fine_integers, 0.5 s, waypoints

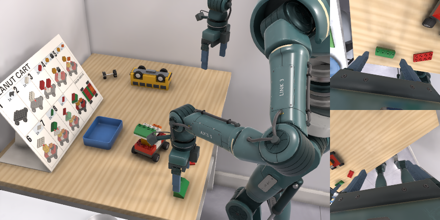R 353 14 214, 0 0 -100, 0 -100 0, 110. L 195 419 59, 0 1 -100, 34 -94 -1, 88. Base. Camera -220 1039 840, 49 -64 -59, -79 -61 1
35253,1425,21426,-31412,4,-19,11000,19541,41940,5943,-30897,-5334,62,8769,0,0,0

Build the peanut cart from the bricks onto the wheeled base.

35244,1424,21415,-31414,0,-20,11000,19681,42009,1577,-30895,-5375,34,8769,-1,-2,1
